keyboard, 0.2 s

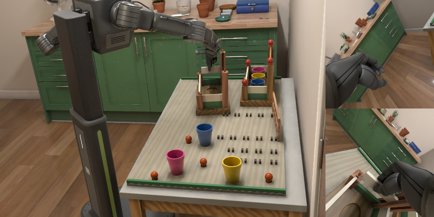R 177 769 2090, -1 100 4, 2 -4 100, 4, tips 13 30 105, 16 46 106, 2 46 105, -8 34 55, -18 33 50. L -405 662 2312, -2 100 2, -53 0 -85, 16, tips 12 -25 105, 20 -53 106, 5 -54 105, -8 -34 56, -18 -33 50. Base. Camera 910, -4 43 90, 99 10 0

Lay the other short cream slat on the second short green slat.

R> f2 s1 x4 L> x1
